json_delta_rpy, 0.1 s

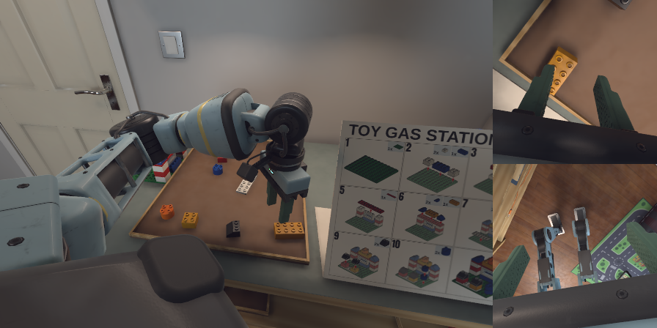R 340 -135 179, 0 0 -100, 0 -100 0, 110. L 441 300 75, -1 1 -100, 26 96 0, 45. Base. Head 53 34. Camera 182 70 424, 50 66 -57, 80 -60 0

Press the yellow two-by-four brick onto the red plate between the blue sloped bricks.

{"left": {"position": {"x": 3.5, "y": -8.5, "z": -1.4}, "rotation": {"roll": 0.1, "pitch": 0.1, "yaw": -5.7}}}
